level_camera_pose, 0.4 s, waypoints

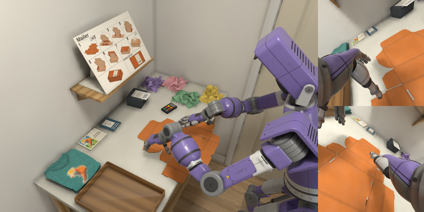R 210 1012 995, 5 100 -3, -86 6 50, 29, tips 55 103 76, 26 142 99, 4 153 102, -18 144 97. L 3 999 849, 12 99 1, 89 -10 -44, 96, tips 15 12 123, 21 -106 124, 4 -106 125, -12 -107 122. Base. Camera 1875, 0 64 77, 100 -1 0
R552753499505600497414506550029t500500500i500500500m500500500r500500500 L501750462512599501589490456096t500500500i500500500m500500500r500500500 B500500500

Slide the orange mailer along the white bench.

R560757490502600499411502546029t500501499i501503496 L500750462534592519590474464096
